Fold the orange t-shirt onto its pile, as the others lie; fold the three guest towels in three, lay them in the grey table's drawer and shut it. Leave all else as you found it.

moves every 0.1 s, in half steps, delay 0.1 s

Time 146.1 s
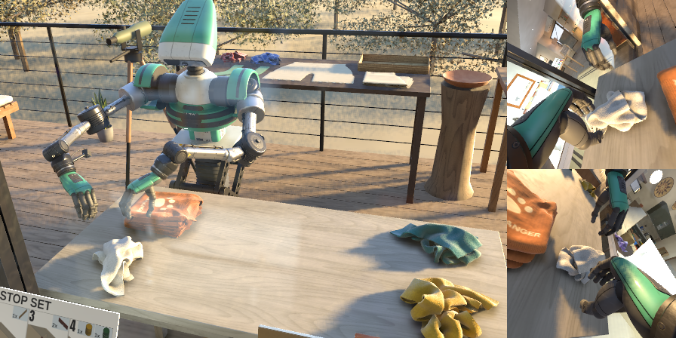C526 R358701585498598481581491442043t515517624i521576625m504576625r487577622l472579609e341659688 L405692569491595471595517527043t515482624i521424625m504424625r488423622l472421609e491674643

R528508501498506494500t500502500i500499500r500498500l500499500e490506509 L515498495
R537512503497508492500t500504500i500497500m500498500r500498500l500498500 L520498496
R545518502497510491500t501514497i500491498m500494499r500499500 L526496496
R549524503496512489500t500502500i500499500m500499500 L530496494
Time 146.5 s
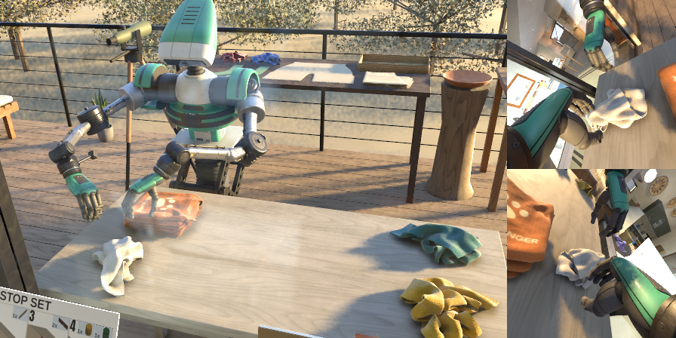C526 R365703585501598480578487438033t515524624i521571625m504572625r488573622l473575609e340661691 L409692568491595471595517527043t515482624i521424625m504424625r488423622l472421609e493674643

R547528501496512489500t500495500m500501500 L534494493
R540530501496512489500t499491502m500502501 L535494493
R536534501496512489500 L534496493
R532534500497512491500 L536496494
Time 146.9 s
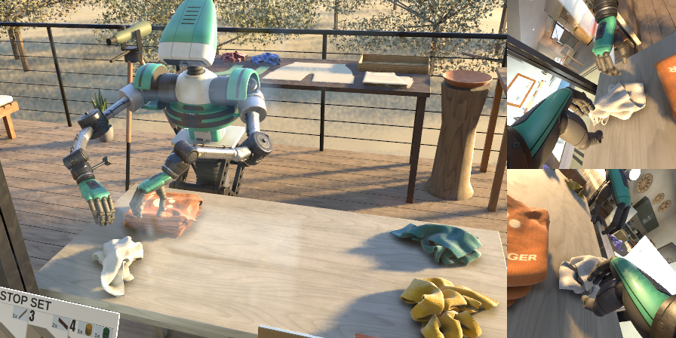C526 R374709585507597478570479432033t515523624i521571625m504572625r488572622l473574609e339667693 L416691566491595470595518527043t515482624i521424625m504424625r488423622l472421609e498674643

R527538499498506494500 L537496496
R525540500 L539496496
R521540499 L535496497
R517538501 L532494496
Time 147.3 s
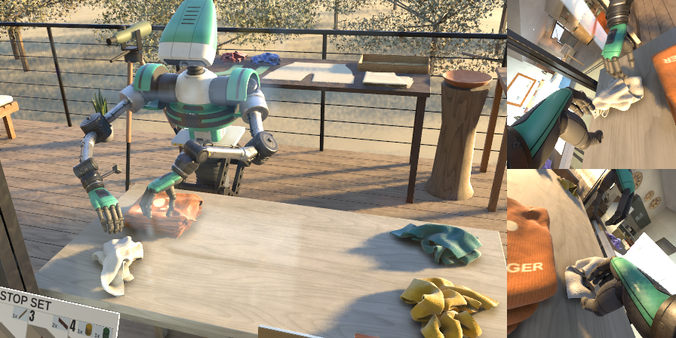C526 R380718585509597476567476429034t515522625i521571625m504572626r488572622l473574609e341671693 L424690565491595471595518527043t515482624i521424625m504424625r488423622l472421609e503675644

R513534500e508508497 L527496498
R508528499 L523498499e520496502
R504520499 L517498501
R503516501 L513496500
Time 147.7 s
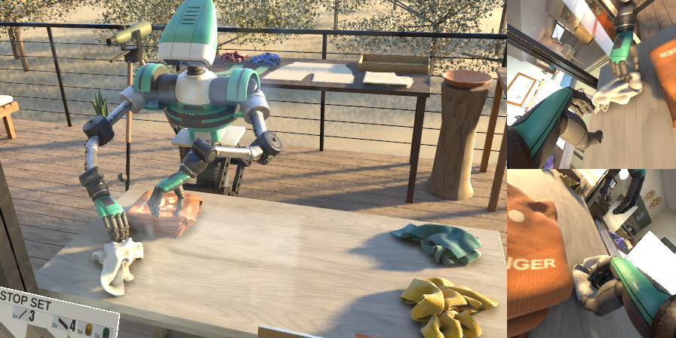C526 R383724585509597476567476429034t515522625i521571625m504572626r488572622l473574609e343673693 L429690565491595470595517527043t515482624i521424625m504424625r488423622l472421609e507674645

R503508501
hold
L500500500
hold
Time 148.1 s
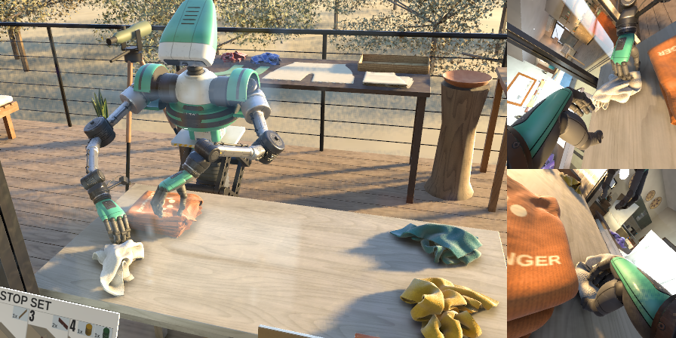C526 R383726585509597476567476429034t515522625i521571625m504572626r488572622l473574609e343673693 L431690565491595471595517527043t515482624i521424625m504424625r488423622l472421609e507674645

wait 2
R500500500
R500502500
R500504500
R500504500
R502506499
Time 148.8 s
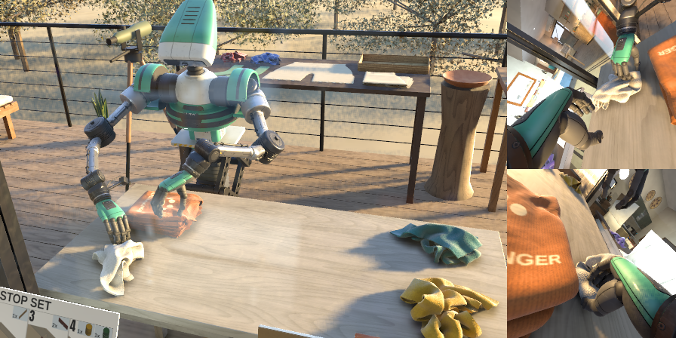C526 R383727585509597476567476429034t515522625i521571625m504572626r488572622l473574609e344674693 L431690565491595471595517527043t515482624i521424625m504424625r488423622l472421609e507674645

R501506497
R499506498
R500504500
hold
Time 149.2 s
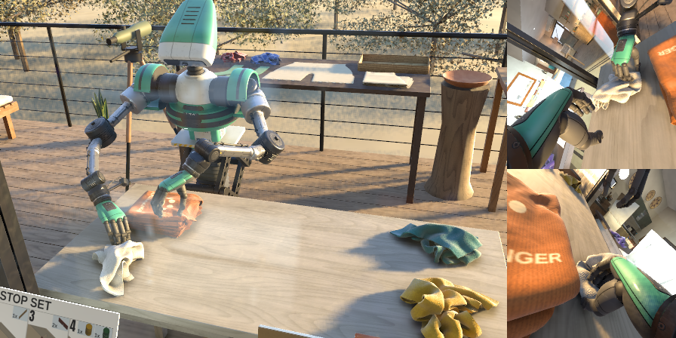C526 R383728585509597476567476429034t515523625i521571625m504572626r488572622l473574609e344674692 L431689565491595470595517527043t515482624i521424625m504424625r488423622l472421609e507674645

R502506499t500500499
hold
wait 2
R502506499503502501500t500503501i500495500m500494500r500495500l500496500
R505508496508502506500
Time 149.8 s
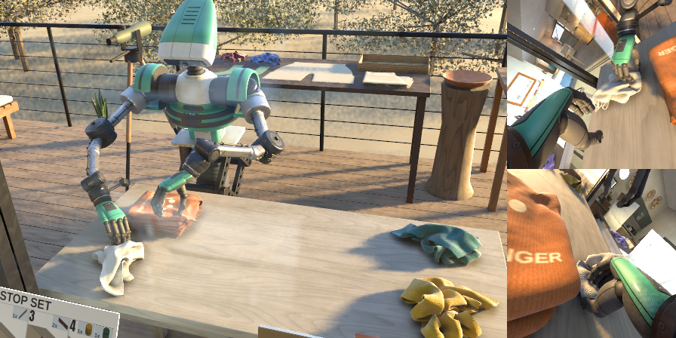C526 R383728585509597477566477429033t515523624i521570625m504570626r488571622l473573609e345674692 L431689565491595471595517527043t515482624i521424625m504424625r488423622l472421609e507674645

R506510494511500509500t500504501i500495500m500494500r500495500l500496500
R506508494512500511500t500505500i500495500m500494500r500495500l500495500
R504506494509502510500t500506500i500495500m500494500r500495500l500495500
R504506494t501506500i500495500m500494500r500495500l500495500
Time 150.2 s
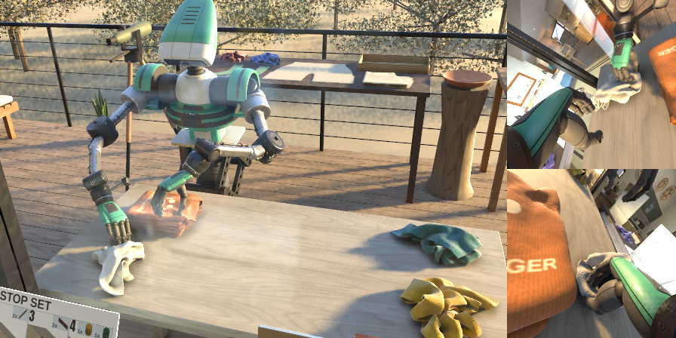C526 R384728584502599485567487427021t515527625i521563625m504563626r488564621l472567609e348671688 L431690565491595471595517527043t515482624i521424625m504424625r488423622l472421609e507674645

Rt500506500i500495500m500494499r500495500l500494500
R502504499t500506499i500495500m500494499r500496500l500494500
R501506497t500506500i500495500m500494500r500495500l500494500
R503506497t500505500i500495500m500495500r500495500l500494500
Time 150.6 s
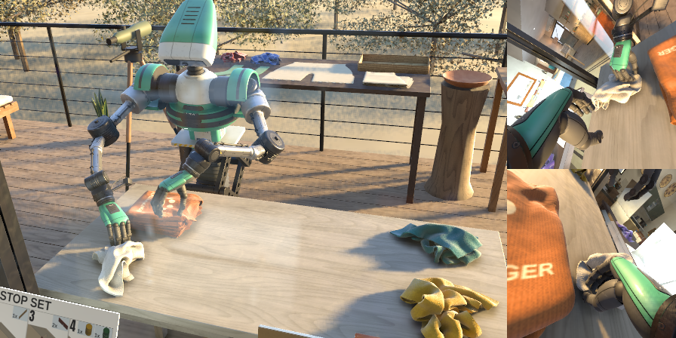C526 R385728583502599485567487427008t515534624i521557625m504557626r488558621l472560609e349671687 L431689565491595471595517527043t515482624i521424625m504424625r488423622l472421609e507674645

R501506497t500505500i500495500m500494500r500496500l500494500
R501508497t500507500i500494500m500494500r500495500l500494500
Rt500508499i500494499m500493499r500495500l500494500
R500508500t500504499i500493498m500498499r500495500l500495500
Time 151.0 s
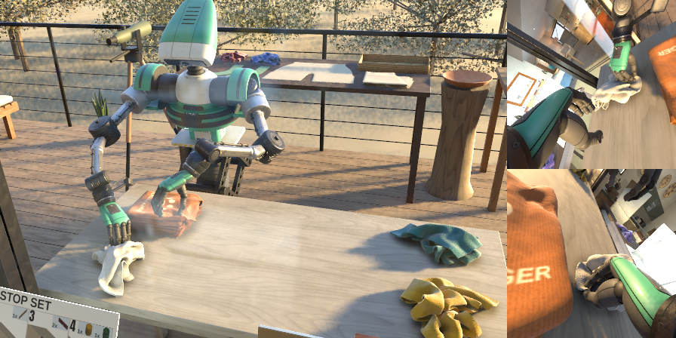C526 R385728582502599484567487427003t515534626i521553626m504552627r488553622l472553610e350671686 L431689565491595470595517527043t515482624i521424625m504424625r488423622l472421609e507674645

Rt502521493i499490496m501493497r500495500
R498508501t504536484i498482492m501490494
Rt506546475i498476488m501487493
Ri497476488
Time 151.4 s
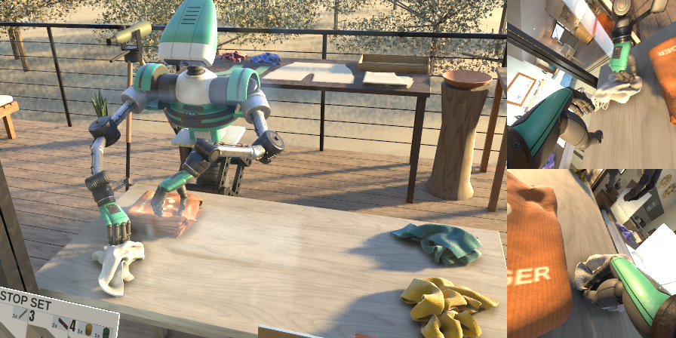C526 R385728582501599484567487427000t515537625i522552626m504550625r487547622l472549610e350671686 L431689565491595471595517527043t515482624i521424625m504424625r488423622l472421609e507674645

hold
Rm502488494
hold
Rt506543476i497475488
hold
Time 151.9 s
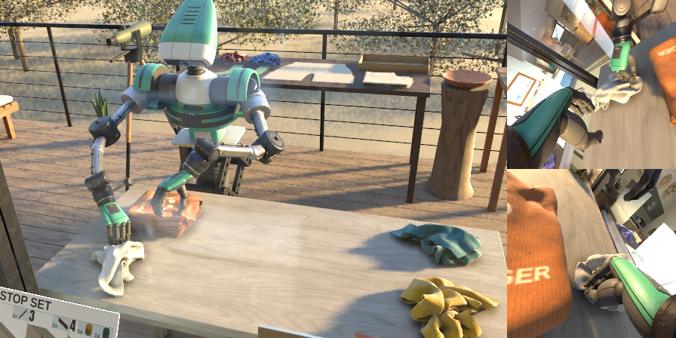C526 R385728582502599484567487427000t515538625i522552626m502548625r487547622l472549610e350671686 L431689565491595470595517527043t515482624i521424625m504424625r488423622l472421609e507674645

R500504500t506544476
R500498500i497474487m503489494
R499486498
R499472498
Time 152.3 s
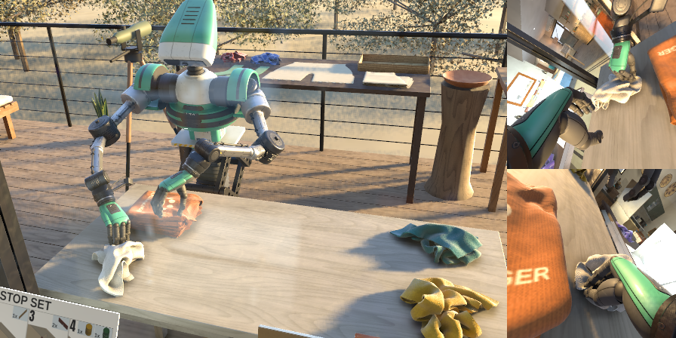C526 R385727582501599485567488427000t515539625i522553626m503548625r487547622l472549610e350670686 L431690565491595471595517527043t515482624i521424625m504424625r488423622l472421609e507674645

R499460496
R499452496
R498446494
R498444494
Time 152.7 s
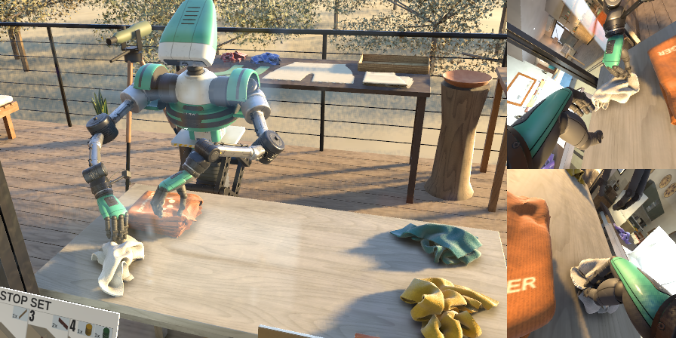C526 R385718581501599485567488427000t515539625i522553626m504548625r488547622l472549610e349666686 L431689565491595471595517527043t515482624i521424625m504424625r488423622l472421609e507674645

R498444494
R500446494
R501446491
R503446491e505470490
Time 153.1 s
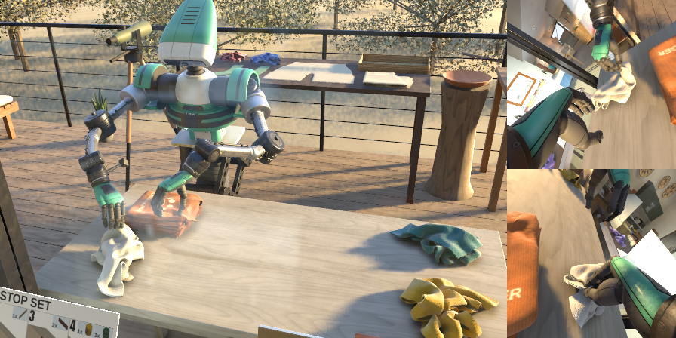C526 R385706579501599485567488427000t515539625i522553626m504548625r488547622l472549610e349661684 L431690565491595471595517527043t515482624i521424625m504424625r488423622l472421609e507674645

R503446489e507468489
R503448489e511470488
R503452489
R503456489
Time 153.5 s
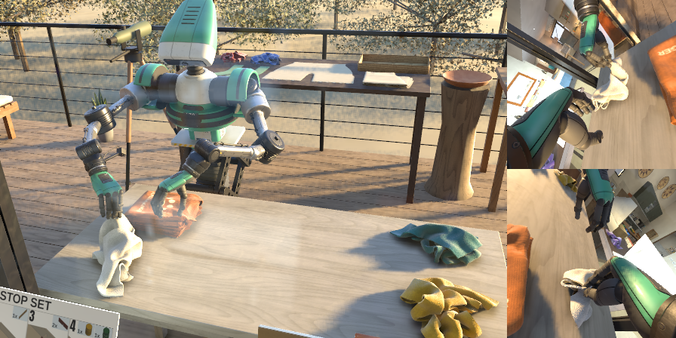C526 R385695577501599485567488427000t515539625i522553626m504548625r488547622l472549610e351655682 L431689565491595471595517527043t515482624i521424625m504424625r488423622l472421609e507674645

R504466492
R503474495
R501484496
hold
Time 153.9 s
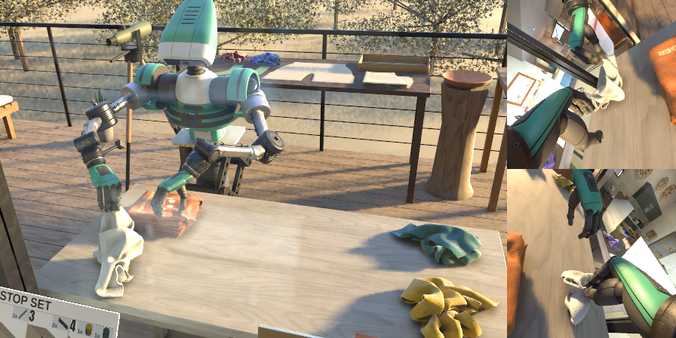C526 R386689575501599485567488427000t515539625i522553626m504548625r488547622l472549610e353652680 L431690565491595471595517527043t515482624i521424625m504424625r488423622l472421609e507674645

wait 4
R501500502
hold
hold
hold
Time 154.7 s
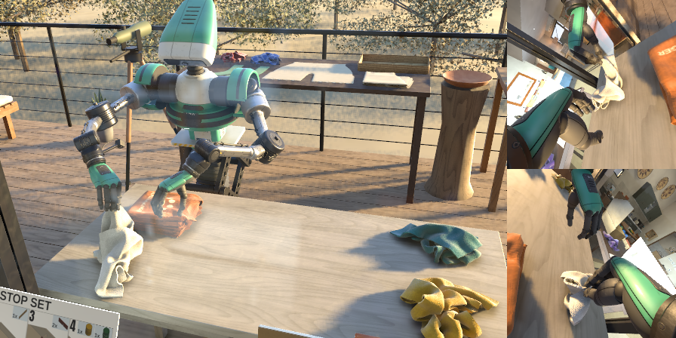C526 R386690575501599485567488427000t515539625i522553626m504548625r488547622l472549610e353652680 L431690565491595471595517527043t515482624i521424625m504424625r488423622l472421609e507674645

hold
R500494500 L500494500
R501482502e503484501 L501482502e501486502
R501468502e509466503 L501468502e499468504
R501454502498500501500e515454506 L501454502498500501500e496454508
R501446504e518448504 L501446504e494448508
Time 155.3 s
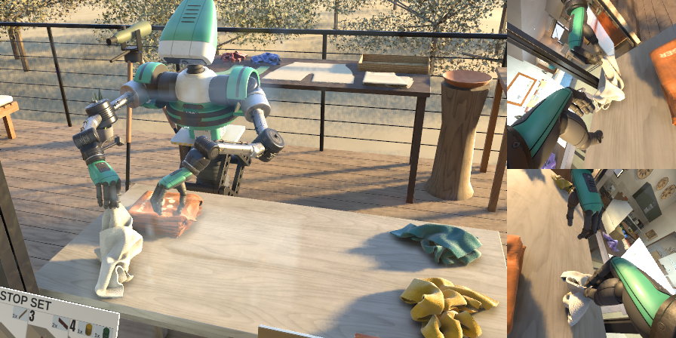C526 R386686575501599485567488427000t515539625i522553626m504548625r488547622l472549610e353649680 L431686564491595471595517527043t515482624i521424625m504424625r488423622l472421609e507671645

R499446503e520446504 L501446502e494446506
R500454500e522450503 L500454500e494450506
R500462500e521454501 L500462500e494454508
R500460500e520454504 L500462500e494454508
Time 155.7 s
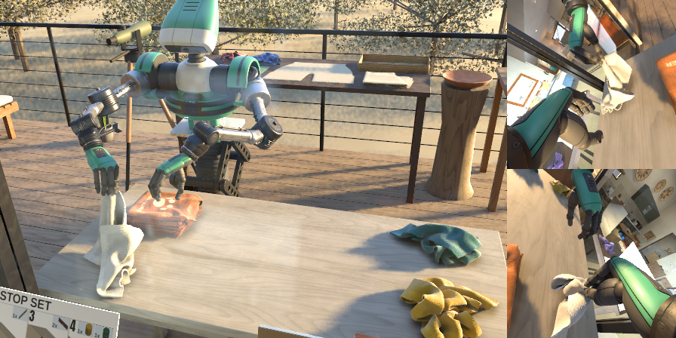C526 R386675576501599484567488427000t515539625i522553626m504548625r488547622l472549610e358637681 L431674565490595470595518526043t515482624i521424625m504424625r488423622l472421609e506659647

R500458500e521452501 L500460500e496452506
R501464502e521454501 L501464502e496456506
R501462502e523452501 L500462500e496454506
R498460501e525450500 L500460500e496450506
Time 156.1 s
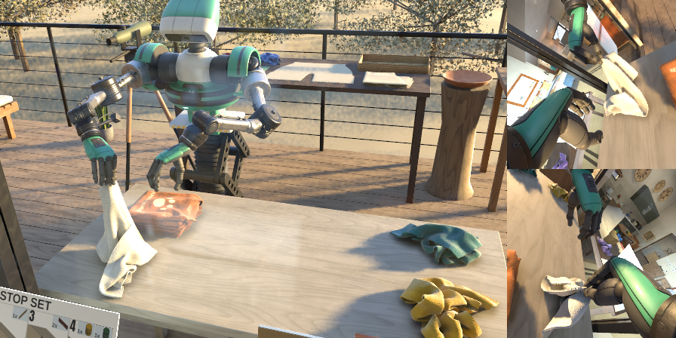C526 R386665576501599484567488427000t515539625i522553626m504548625r488547622l472549610e363625682 L431665565491595470595518526043t515482624i521424625m504424625r488423622l472421609e504647648

R500458500e527446499 L500458500e496450506
R500456500e529444499 L500458500e493450504
R500460500e533444498 L498460501e493450504
R500472500e535450497 L500472500502500499500e496456506
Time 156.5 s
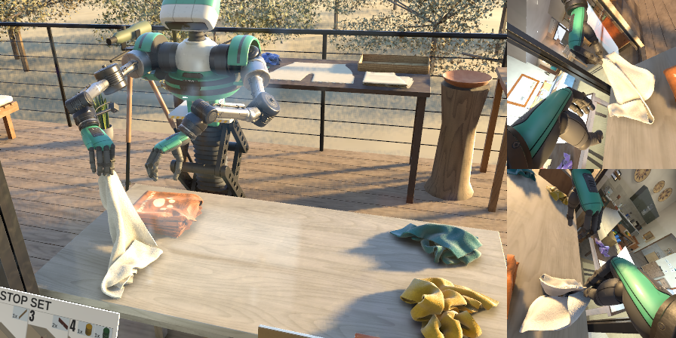C526 R386657575501599484567488427000t515539625i522553626m504548625r488547622l472549610e368616682 L431657565490595470595518526043t515482624i521424625m504424625r488423622l472421609e503639649

R500486500e527468498 L500486500e497474503
R500496500502500499500e516488499
Re506500500
hold
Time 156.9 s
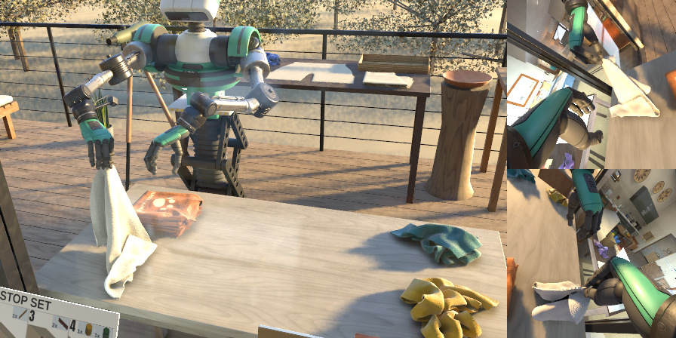C526 R386654576502599485567488427000t515539625i522553626m504548625r488547622l472549610e373609681 L431654565491595471595517527043t515482624i521424625m504424625r488423622l472421609e502633650

hold
hold
hold
hold
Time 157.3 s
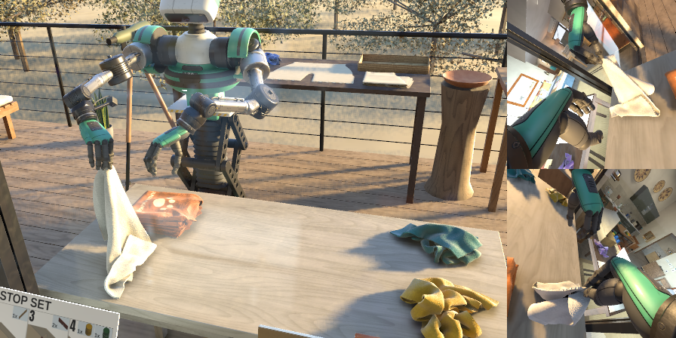C526 R386654575502599485567488427000t515539625i522553626m504548625r488547622l472549610e373609681 L430654564491595471595517527043t515482624i521424625m504424625r488423622l472421609e502633650

hold
hold
hold
hold
